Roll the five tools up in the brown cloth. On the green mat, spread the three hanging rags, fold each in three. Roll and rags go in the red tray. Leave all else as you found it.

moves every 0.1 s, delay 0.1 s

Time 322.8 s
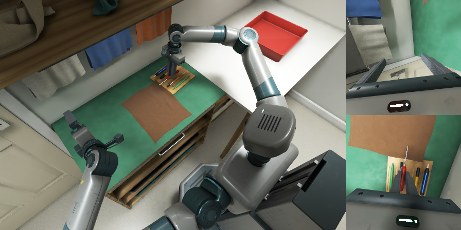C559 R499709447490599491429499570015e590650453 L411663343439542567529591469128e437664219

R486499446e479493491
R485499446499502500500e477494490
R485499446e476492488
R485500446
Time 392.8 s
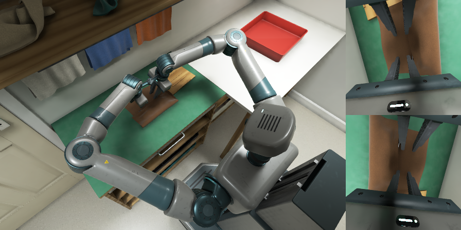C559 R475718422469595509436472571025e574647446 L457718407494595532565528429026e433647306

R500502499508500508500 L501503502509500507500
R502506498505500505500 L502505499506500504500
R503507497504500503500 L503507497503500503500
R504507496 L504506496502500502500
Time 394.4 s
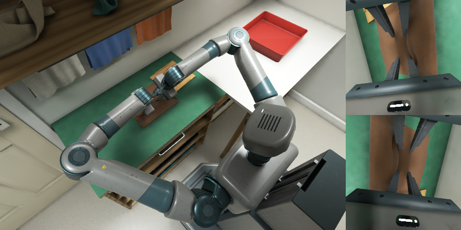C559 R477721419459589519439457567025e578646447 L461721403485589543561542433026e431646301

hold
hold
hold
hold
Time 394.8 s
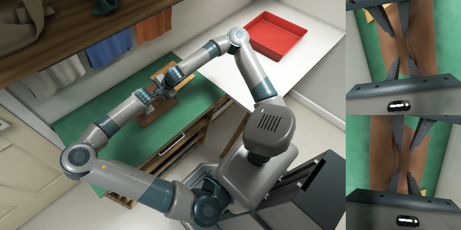C559 R477721419459589519439457567025e578646447 L461721403485589543561542433026e431646301

R500496502500500499500 L498496501
R499493505499500498503e500496499 L495492502499500499503
R498488509498500497500 L490487504497500498500
R497486512496501497500 L486485505496499496500
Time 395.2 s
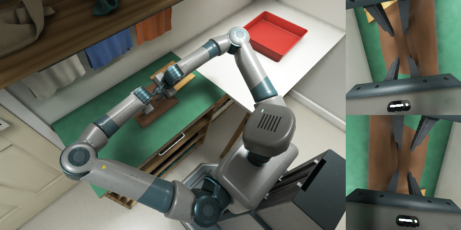C559 R477720420460590519439459567028e578646447 L460720404485590542561541433029e431646301

R497487514494506498500 L485487505497494495500
R498490514493512499500 L485490503498488493500
R499493514493517500500 L485493502499483493500
R499494513492519500500 L486494502500481492500
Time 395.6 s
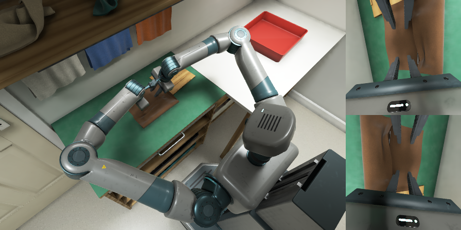C559 R476716425464592515444465575028e578645447 L455716405488592537569535437029e432645301

R500495513492519500500 L485495502500481492500
R500496514492519500500 L485496502499481492500e502499504
R500496514492519500500e497501499 L485496502499481492500
R499496514492519500500e497499498 L486495502499481492500
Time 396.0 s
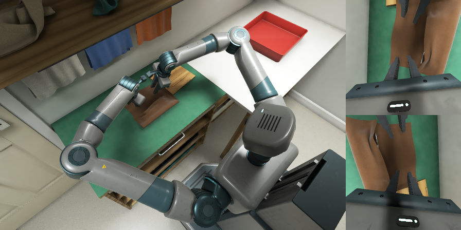C559 R475715430467593514463474589028e578645447 L449715406489593534585526454029e432645302

R499495513492519500500e497500499 L486495502499481492500
R499496513492519500500e496502499 L485496502499481493500
R499496513492519500500 L486497502499481493500
R498497513493519500500 L487498503499481493500
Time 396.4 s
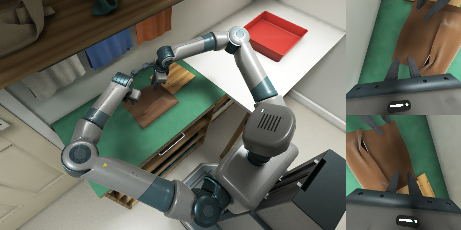C559 R475714435471595512484483597028e577645447 L444713407491595531595517475029e432644303

R497498512493519500500 L488498504500481493500
R497499510494520500500 L489498505500480494500
R497500509495520500500 L491499504499480495500
R497500507496520499500 L493500504498480496500
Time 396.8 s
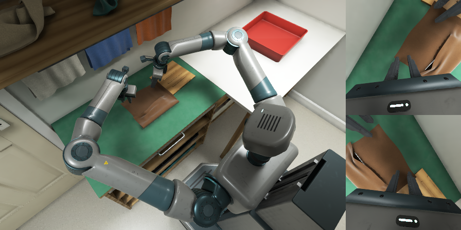C559 R473713439474596510507491599028e576646446 L439713408492596528600509498029e433645305

R497501507497520499500 L494501505498480497500
R496501506497521499500 L494501505498480497500e507497516
R496502506497520498500 L494502505498479497500e508497516
R496502506497520498500e484498491 L494502505499479497500e508497517
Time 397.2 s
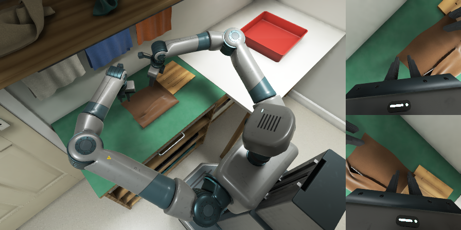C559 R472714441478597512531495595028e572646444 L437714410490597523598505522029e434644309

R496502505497520499500 L495502506499480497500
R496502505498521499500 L495501506498480497500
R496502505497521499500 L496502506498480497500
R496503505497520498500 L496503506498479498500
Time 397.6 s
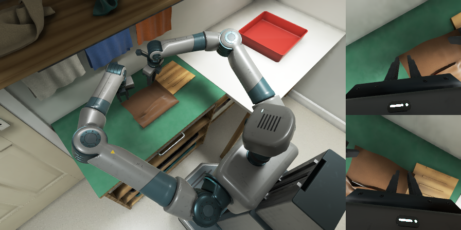C559 R470715443483598514553498585028e567645442 L435715412489598519589502545029e437643314

R496504505497520498500 L496504505498480498500
R497505504497519499500 L497505504499481498500
R498509503498513499500 L497509503499487498500
R498513502499507500500 L498513503
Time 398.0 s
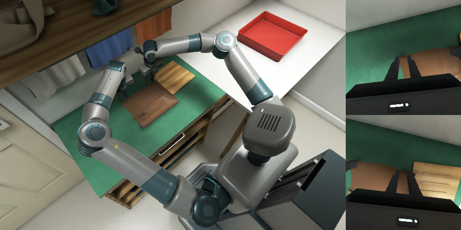C559 R469717445488598513572500570028e562646439 L433717414488598514576500564029e439643319

R499514501 L499514502
R499512501 L499512501
R500507500
L501503499
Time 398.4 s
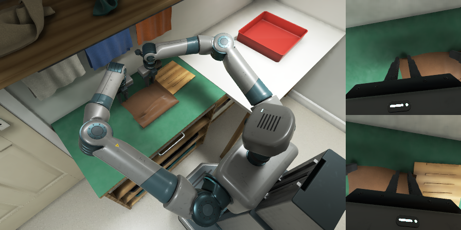C559 R468722446489599513574500567028e561649439 L432721415488598513574500567029e439646321

hold
hold
hold
R502501499e498500499 L501501499e502500503
R502503499 L502503499
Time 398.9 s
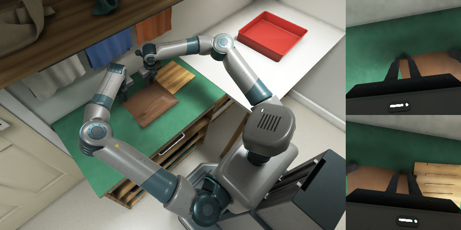C559 R468722446489598513574500567028e561649439 L433722415488598513574500567029e439647321

R503504499 L503504499
R503504500 L503504499
R502503500 L502503499500499500500
hold
